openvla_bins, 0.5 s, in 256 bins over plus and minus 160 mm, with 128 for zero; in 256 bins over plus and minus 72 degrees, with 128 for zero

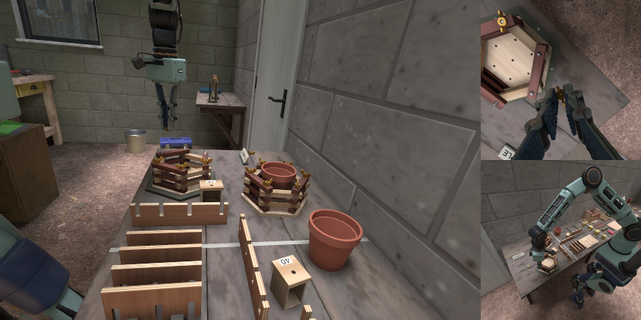R -217 -110 711, -8 92 39, -92 -22 33, 11. Base. Camera 334, 8 -92 -38

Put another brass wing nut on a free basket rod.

127 148 91 131 91 113 12 128 128 128
